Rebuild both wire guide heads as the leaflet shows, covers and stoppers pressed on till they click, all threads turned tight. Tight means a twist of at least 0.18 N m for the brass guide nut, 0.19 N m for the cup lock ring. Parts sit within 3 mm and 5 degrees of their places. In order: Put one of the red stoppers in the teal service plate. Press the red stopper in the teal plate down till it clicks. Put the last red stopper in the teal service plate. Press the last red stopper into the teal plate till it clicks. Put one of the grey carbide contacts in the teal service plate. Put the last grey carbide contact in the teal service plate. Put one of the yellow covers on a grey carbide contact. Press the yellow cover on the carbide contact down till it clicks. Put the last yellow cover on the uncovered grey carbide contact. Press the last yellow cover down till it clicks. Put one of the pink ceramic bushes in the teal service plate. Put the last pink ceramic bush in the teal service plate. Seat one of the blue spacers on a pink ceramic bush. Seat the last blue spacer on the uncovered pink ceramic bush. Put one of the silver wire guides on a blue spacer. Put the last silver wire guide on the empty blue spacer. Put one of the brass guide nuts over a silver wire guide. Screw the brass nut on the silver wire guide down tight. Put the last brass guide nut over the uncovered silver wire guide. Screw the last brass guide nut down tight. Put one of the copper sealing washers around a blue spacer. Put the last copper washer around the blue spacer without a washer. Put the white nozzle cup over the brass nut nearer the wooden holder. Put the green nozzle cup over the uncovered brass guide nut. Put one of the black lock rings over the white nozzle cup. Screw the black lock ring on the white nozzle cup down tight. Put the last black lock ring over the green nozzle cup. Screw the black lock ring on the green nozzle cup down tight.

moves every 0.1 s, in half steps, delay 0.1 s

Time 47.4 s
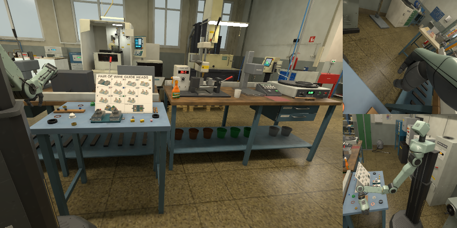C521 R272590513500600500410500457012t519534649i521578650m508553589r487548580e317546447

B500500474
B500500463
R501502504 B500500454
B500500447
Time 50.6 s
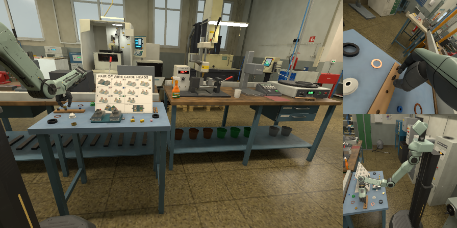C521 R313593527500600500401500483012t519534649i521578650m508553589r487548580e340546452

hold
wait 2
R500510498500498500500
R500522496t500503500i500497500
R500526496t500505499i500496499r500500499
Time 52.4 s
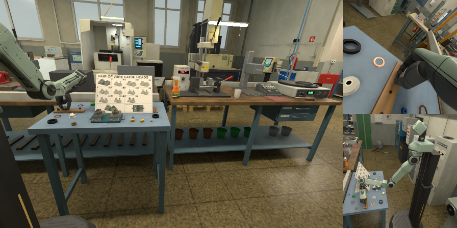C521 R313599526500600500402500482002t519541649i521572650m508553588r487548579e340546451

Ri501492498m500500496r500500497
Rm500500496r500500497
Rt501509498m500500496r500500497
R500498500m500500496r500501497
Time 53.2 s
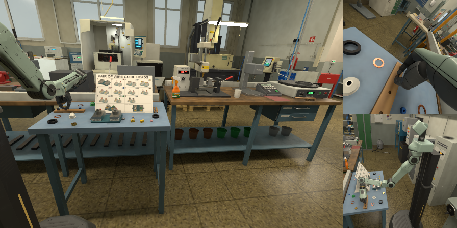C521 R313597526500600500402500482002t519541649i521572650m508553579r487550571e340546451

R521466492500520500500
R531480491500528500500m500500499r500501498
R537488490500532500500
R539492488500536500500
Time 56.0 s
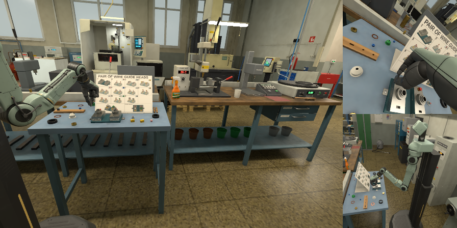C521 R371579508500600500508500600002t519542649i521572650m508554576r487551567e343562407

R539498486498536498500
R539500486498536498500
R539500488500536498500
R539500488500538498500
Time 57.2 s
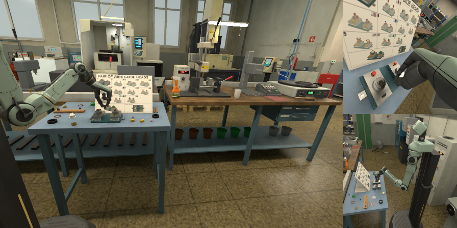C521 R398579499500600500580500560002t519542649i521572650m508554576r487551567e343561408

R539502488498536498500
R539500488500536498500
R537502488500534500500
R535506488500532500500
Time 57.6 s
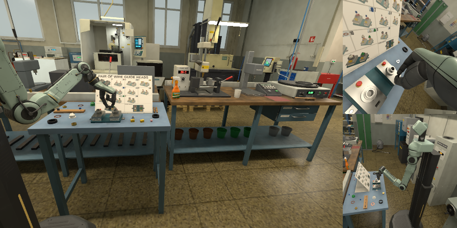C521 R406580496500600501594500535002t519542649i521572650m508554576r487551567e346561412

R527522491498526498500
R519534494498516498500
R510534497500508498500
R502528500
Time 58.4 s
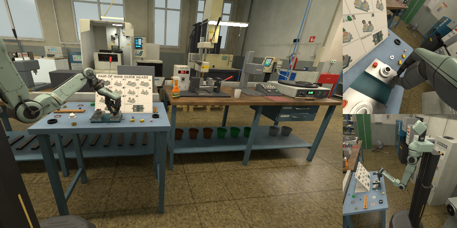C521 R413588494500600500599500515002t519542649i521572650m508554576r487551567e347560414

hold
R498500502500502500500
R498502504
R498504502500502500500
R498504502
R500504500
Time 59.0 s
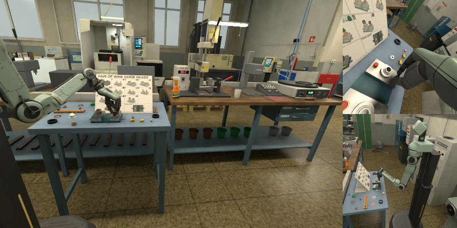C521 R413588495500600500599500514002t519542649i521572650m508554576r487551567e347560414

R502504500
R502506498
R500504500
R500502500
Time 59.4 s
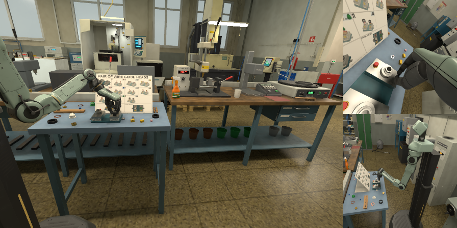C521 R413590495500600500599500513002t519542649i521572650m508554576r487551567e347560414

hold
hold
R500504500t502508498
R500508500
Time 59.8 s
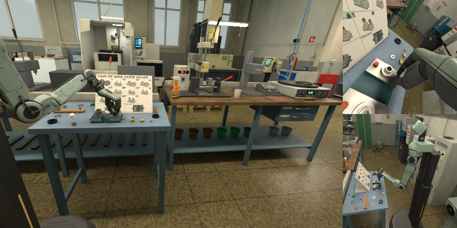C521 R413590495500600500599500513002t519542649i521572650m508554576r487551567e346560414

R500508500
hold
hold
hold
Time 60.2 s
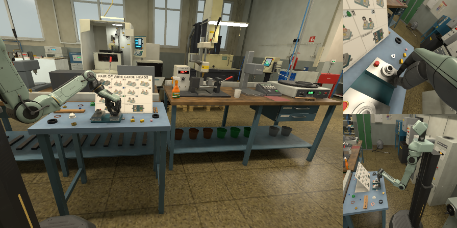C521 R413591495500600500599500513002t520541649i521572650m508554576r487551567e346560413

Rt501504499i501496499
Rt500501500i500499500
Rt500499500i500501500
hold
Rt500499500i500501500
Rt500499500
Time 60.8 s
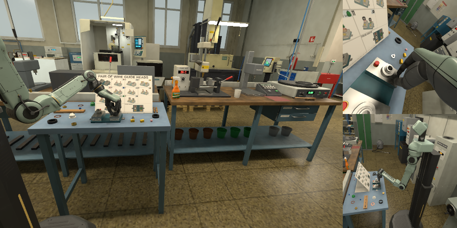C521 R413591495500600500599500513005t520540649i521573650m508554576r487551567e346560413

Rt500495500i499505500m500500501r500500501
Rm500500502r500498506
Rm500499508
Rm500499505r500499506
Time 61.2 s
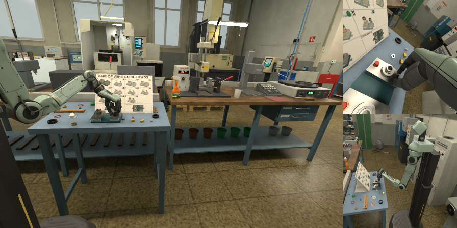C521 R413591495500600500599500513009t520537649i521576650m508554576r487551568e346560413

Rm500499508r500499507
Rm500500506r500499506
Rm499500506
Rr500500502
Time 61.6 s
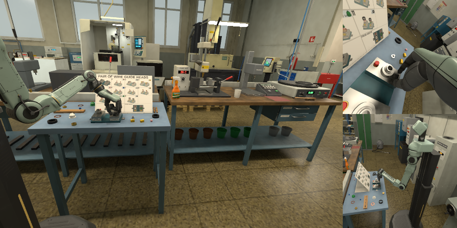C521 R413591495500600500599500513012t520535649i520579651m508552585r487549577e346560413

Rm500500502
Rm500500501
hold
R498494500
R498482500
R496470500500498500500
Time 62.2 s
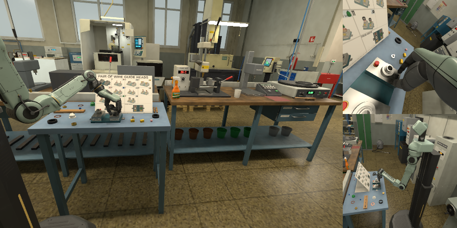C521 R413591495500600500599500513012t520535649i520579651m508552589r487548580e346560413

R492460503500494500500
R483462506500486500500
R473476509500476500500
R463490510500470500500
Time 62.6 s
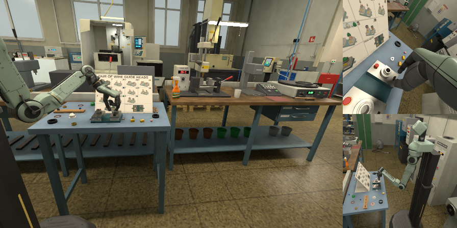C521 R411583495500600500598500519012t520535649i520579651m508552589r487548580e347560414

R459496510500466500500
R455498511500464500500
R455500511500464502500
R457500513500464502500
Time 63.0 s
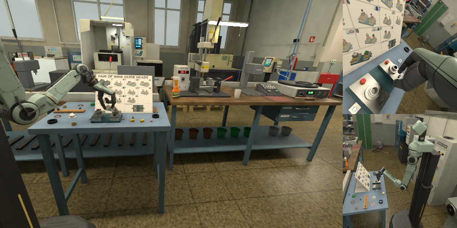C521 R403582498501600500592499540012t520535649i520579651m508552589r487548580e344561410

R457498513500464500500
R455500513500464500500
R455500513500464502500
R455498513502464502500
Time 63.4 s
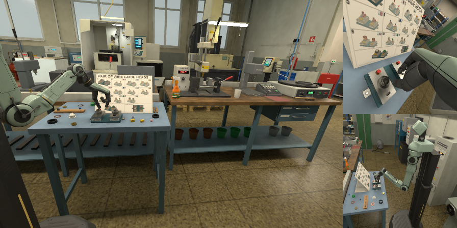C521 R392582501501600499575500566012t520535649i520579651m508552589r487548580e342562406

R457498511502464502500
R457500511500464502500
R457500513500464502500
R455500513500464500500
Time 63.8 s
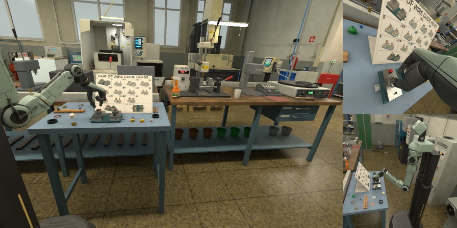C521 R382581503501600500554500584012t520535649i520579651m508552589r487548580e341562404

R455500513500464500500
R457500511500464502500
R457502511500464502500
R457504513500466502500
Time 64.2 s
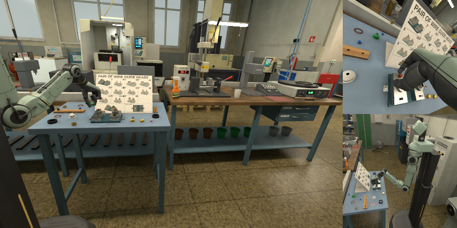C521 R373581506501600500531500595012t520535649i520579651m508552589r487548580e340562403

R457506513500466502500
R455506513500464502500
R455506513500464500500
R457506511500464500500
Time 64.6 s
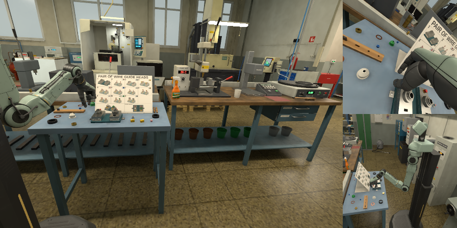C521 R362583509500600500501500600012t520535649i520579651m508552589r487548580e341562405

R457506511500464502500
R455504513500464502500
R455506513500464502500
R457506513500464502500
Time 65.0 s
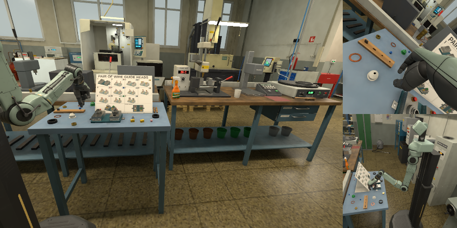C521 R352584511501600500473500596012t520535649i520579651m508552589r487548580e341561409

R457506513500464502500
R455504513500464502500
R455504511500464500500
R457506511500464500500
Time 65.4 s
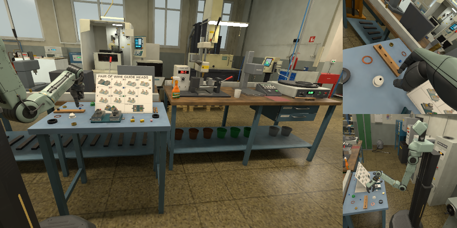C521 R342585514500600500448500585012t520535649i520579651m508552589r487548580e342561414

R457506513500464502500
R457504513500464502500
R455506513500466500500
R455506513500466500500
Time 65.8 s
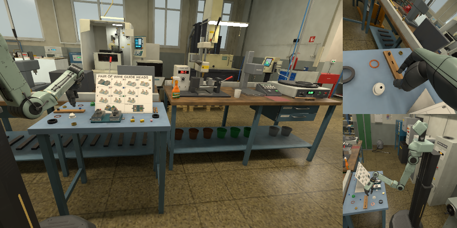C521 R334586516500600500428500570012t520535649i520579651m508552589r487548580e343559421

R455504513500464502500
R457504511498464502500
R457506513500464500500
R455506513500464500500
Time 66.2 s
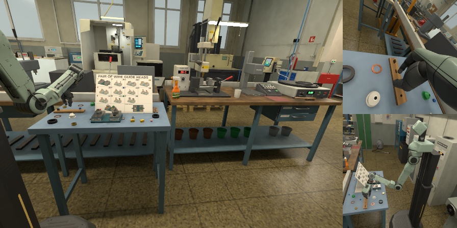C521 R323588519500600500410500544012t520535649i520579651m508552589r487548580e342557429

R455504511500464502500
R457504511500464502500
R457506513500464500500
R457506513500466500500
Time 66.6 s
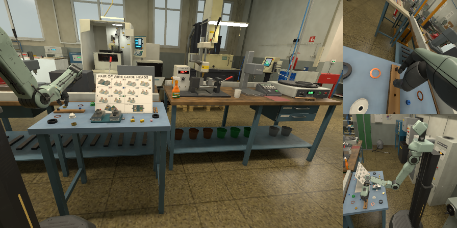C521 R313589522500600500402500517012t520535649i520579651m508552589r487548580e340553438

R457504513500466500500
R463506510500470500500
R471508507500478502500
R480512504500486502500
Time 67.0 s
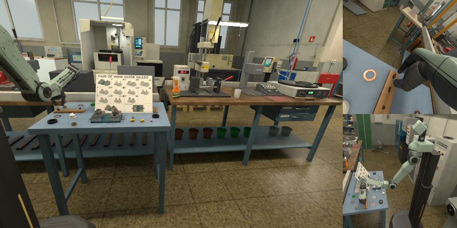C521 R304591525501600500400501492012t520535649i520579651m508552589r487548580e336548448

R492514503500492500500
R498512502
hold
hold
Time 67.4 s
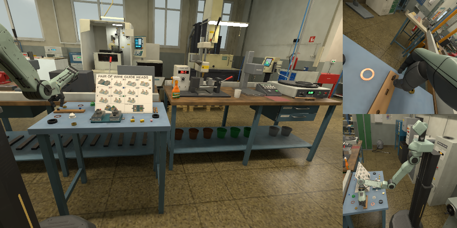C521 R301593525500600500401500484012t520535649i520579651m508552589r487548580e335547450

hold
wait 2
R500504500500498500500
R498508500500496500500t500503500i501497500
R498514498500496500500t500505499i501495499r500500499
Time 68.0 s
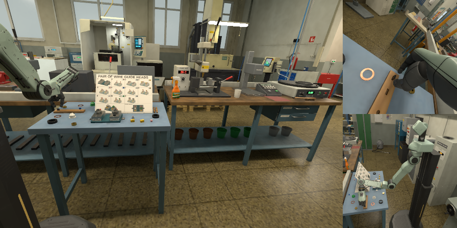C521 R301594525500600500401500484012t520535649i520579651m508552589r487548580e335547450

R499520494500496500500t500502500i500497500r499500500
R499522494r500500501
R500518496r500500501
hold
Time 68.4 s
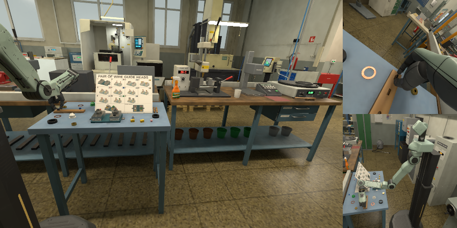C521 R301598525500600500402500481007t520537649i521575650m508552589r486548580e335547450

hold
R502502500t500503500i501497500
Rt500506500i501494500
Rt500506500i501493500
Rt500506499i501493499
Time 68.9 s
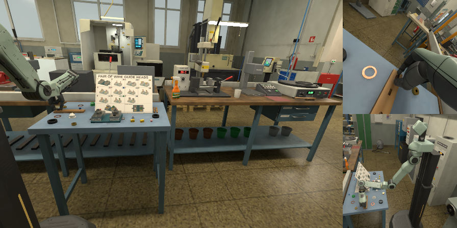C521 R301599524500600500402500481005t520539649i521574651m508552589r486548580e335547450

Rt500504498r500500499
Rt500508497i501491497m500500497r500500497
Rt501509497i501490496m500500496r500500496
Rr500500496
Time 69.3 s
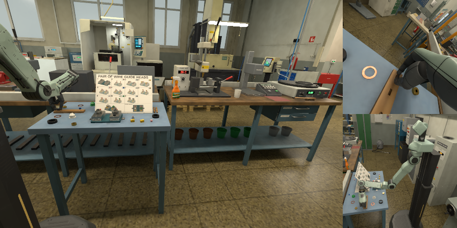C521 R301599524500600500402500481002t519541649i521572651m508552589r486548579e335547450

Rm500500496r500500496
Rm500500496r500500497
Rm500500496r500500497
R500500500m500500496r500501497
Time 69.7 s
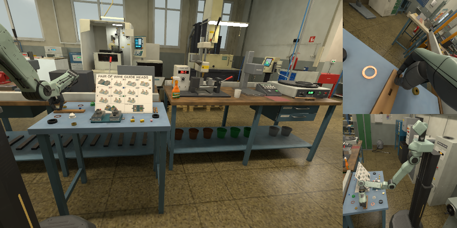C521 R301599524500600500402500481002t519541649i521571650m508553583r486548574e335547449

R502490500
R500476500m500500496r500501497
R504462498500504500500
R510456495500510500500t502509498m500501497r500501497
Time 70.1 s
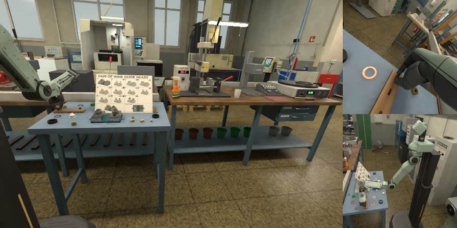C521 R301596524500600500402500481002t519541649i521571650m508553579r486550571e335547449

R517468492500520500500
R525482489498528500500
R533492487498532500500r500501499
R535494486500534500500
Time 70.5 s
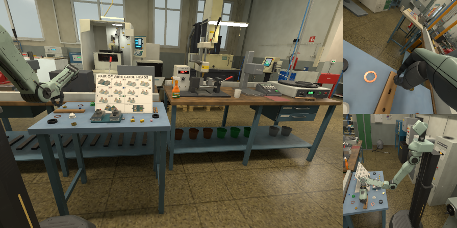C521 R305589523500600500400500496002t519541649i521571650m508554576r486550568e337550445

R533496487500536500500
R533496487500538500500
R535496486500536500500
R535496486500536500500
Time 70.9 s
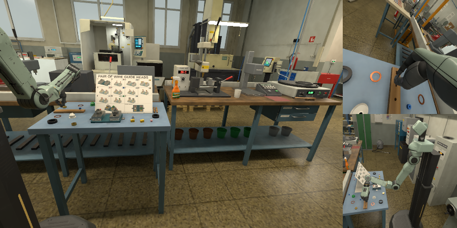C521 R312588520500600500403500523002t519541649i521571650m508554576r486551567e339555435

R533494487500536500500
R533494487500536498500
R535496486500536498500
R533496487500536500500
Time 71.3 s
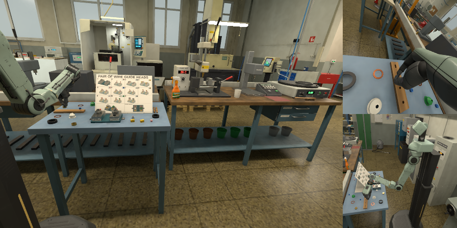C521 R320587517500600500413500549002t519541649i521571650m508554576r486551567e341558426

R535496486500536500500
R535494486500536500500
R535494486500536498500
R533496487500536498500
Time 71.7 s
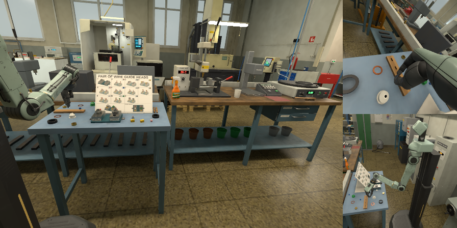C521 R327586514499600500430499572002t519541649i521571650m508554576r486551567e341560416

R531496487500536500500
R533494487500536500500
R535496486500536498500
R535496486500536498500
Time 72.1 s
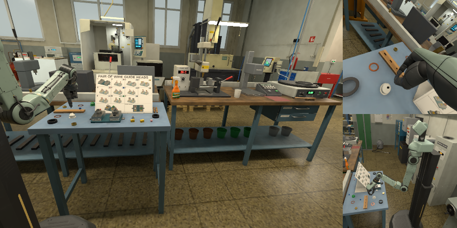C521 R335585511499600500453500588002t519541649i521571650m508554576r486551567e340561409

R533494487500536498500
R533496487500536498500
R533496487500536500500
R533494487500536500500
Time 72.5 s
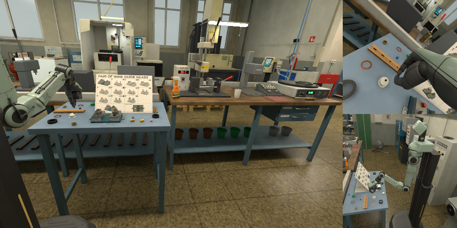C521 R342584508500600500476500597002t519541649i521571650m508554576r486551567e339562402

R533494487500536498500
R533494487500536498500
R533496487500536498500
R535496486500536498500
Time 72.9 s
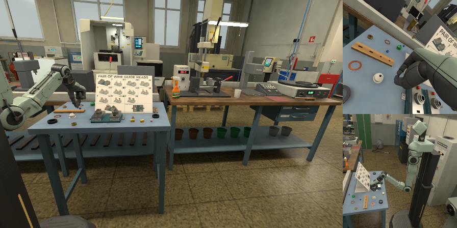C521 R349583505499600500504500600002t519541649i521571650m508554576r486551567e338562398

R533496487500536500500
R533494487500536500500
R533494487498538498500
R533496487498538498500
